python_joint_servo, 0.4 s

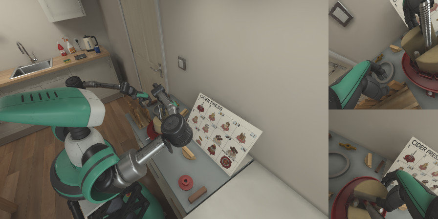R joints 123 25 -106 94 -91 79 -86, 531 -20 180, -20 18 -96, 89 -38 -26, 34, tips 16 22 124, 24 73 125, 6 68 124, -10 43 56, -22 41 51. L joints 133 63 -120 123 73 -58 52, 502 185 164, 1 2 -100, -97 22 -1, 24, tips 15 -27 124, 24 -66 126, 6 -66 126, -10 -40 66, -21 -39 60. Torso joints 221. Base. Camera 59 -579 831, 48 60 -64, 72 -69 -11
right.servo_j([2.140, 0.428, -1.850, 1.649, -1.592, 1.379, -1.494])
right.gripper.move(0.034)
right.move_thumb(0.016, 0.022, 0.124)
right.move_index(0.024, 0.073, 0.125)
right.move_middle(0.006, 0.068, 0.124)
right.move_ring(-0.010, 0.043, 0.056)
right.move_little(-0.022, 0.041, 0.051)
left.servo_j([2.314, 1.105, -2.090, 2.147, 1.277, -1.008, 0.912])
left.gripper.move(0.024)
left.move_thumb(0.015, -0.027, 0.124)
left.move_index(0.024, -0.066, 0.126)
left.move_middle(0.006, -0.066, 0.126)
left.move_ring(-0.010, -0.040, 0.066)
left.move_little(-0.021, -0.039, 0.060)
torso.move(0.221)
base.move(0.000, 0.000, 0.000)

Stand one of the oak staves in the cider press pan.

right.servo_j([2.142, 0.436, -1.860, 1.684, -1.617, 1.371, -1.473])
right.gripper.move(0.019)
right.move_thumb(0.019, 0.048, 0.116)
right.move_index(0.023, 0.056, 0.121)
right.move_middle(0.006, 0.057, 0.121)
right.move_ring(-0.011, 0.043, 0.056)
right.move_little(-0.021, 0.041, 0.051)
left.servo_j([2.314, 1.106, -2.090, 2.148, 1.276, -1.009, 0.912])
left.move_index(0.024, -0.066, 0.125)
left.move_middle(0.006, -0.066, 0.125)
left.move_ring(-0.010, -0.041, 0.066)
